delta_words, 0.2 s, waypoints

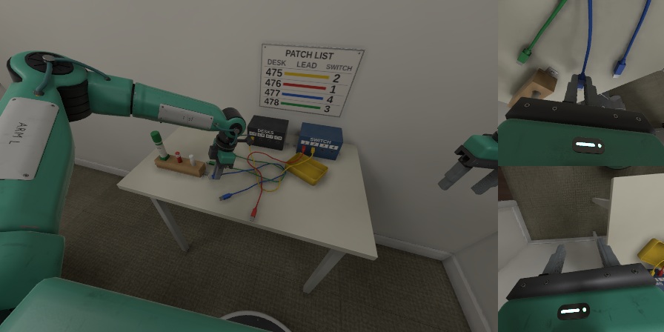R 493 326 276, -1 100 0, -98 0 19, 60. L -117 481 462, -31 94 -12, 34 -1 -94, 12. Camera 532, 0 69 72, 100 0 0

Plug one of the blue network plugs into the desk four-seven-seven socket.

R right 0 L right 11 up 23 away 19 cw 13 close 12
